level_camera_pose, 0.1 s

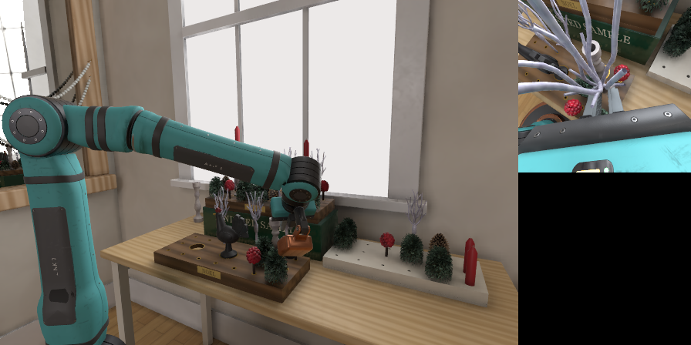R 73 270 776, -9 72 69, 99 0 13, 12. Camera 445, 0 15 99, 100 2 0
R518568444491572569599500513012

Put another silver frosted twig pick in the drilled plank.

R518573444491572569599500513009
